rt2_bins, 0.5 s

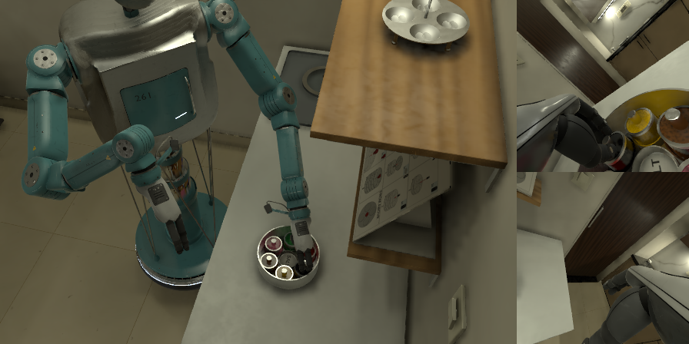R 547 -125 392, 0 0 -100, 100 0 0, 96, tips 15 -12 123, 21 106 124, 4 106 125. L 625 193 56, 33 -9 -94, -90 26 -34, 13, tips 14 -33 124, 21 -61 126, 4 -61 126. Base. Camera 1162 -214 1319, -56 28 -78, 47 88 -2

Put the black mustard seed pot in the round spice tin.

0 128 128 128 128 128 128 0 128 128 128 128 128 128 128 128 128 128 128 136 128 128 128 198 129 130 128 128 127 128 128 127 128 128 128 128
